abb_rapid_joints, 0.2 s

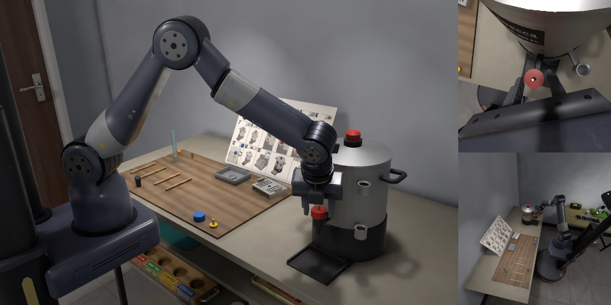R joints 58 49 73 26 59 -100, 407 -406 945, 33 18 -93, 47 -88 0, 46. Torso joints 541. Base. Camera -332 -892 1460, 64 67 -38, 71 -70 -6
MoveAbsJ [58.5,49.0,73.5,25.9,58.8,-100.1], vmax, fine, tool0;
g_MoveTo 46.1;
Set_torso [541.1];
Set_base [0.0,0.0,0.0];

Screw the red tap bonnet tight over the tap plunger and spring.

MoveAbsJ [58.2,52.5,66.4,22.9,68.6,-114.3], vmax, fine, tool0;
Set_base [0.0,0.2,0.0];
